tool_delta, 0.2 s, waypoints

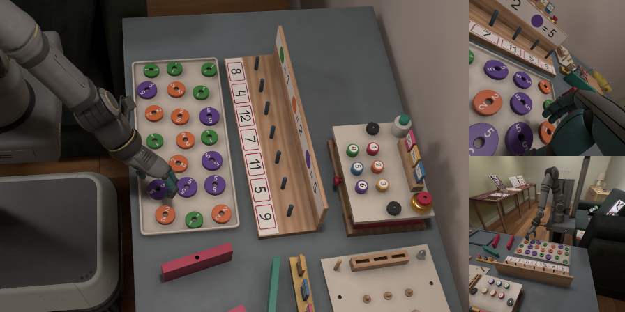R -84 1170 628, 1 100 0, 87 0 -49, 51, tips 13 7 105, 18 71 106, 3 71 105. Base. Camera 1226, 5 86 51, 100 -6 0

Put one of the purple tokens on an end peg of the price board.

R508497517500499505501t500500500i500500500m500499500 B500500500
